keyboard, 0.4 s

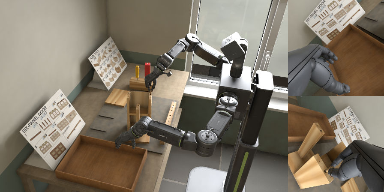R 54 999 1453, 0 100 0, -95 0 -33, 0, tips 13 29 105, 14 45 106, 6 37 54, -8 36 48, -18 34 44. L -74 1084 1064, 1 100 0, 96 -1 -28, 61, tips 12 -2 105, 18 -76 105, 3 -76 105, -11 -77 102, -23 -78 91. Base. Camera 2134, 1 58 81, 100 -2 0

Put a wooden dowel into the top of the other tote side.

R> f7 w1 k2 j1
